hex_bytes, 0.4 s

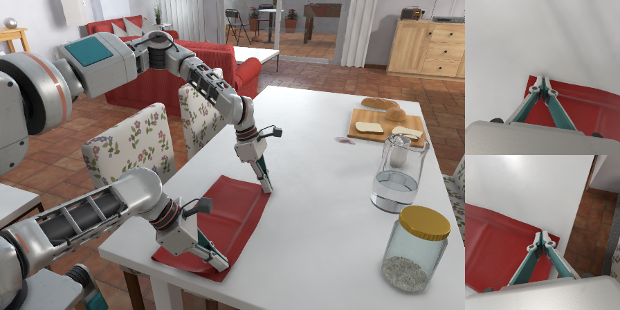R -32 568 500, 57 82 7, 13 0 -99, 2. L 107 567 798, 35 93 -13, -35 0 -94, 1. Camera 1341, 0 49 87, 100 1 0

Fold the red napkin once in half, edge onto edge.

7EF82B800800800800D887F27D18087FB807804D93
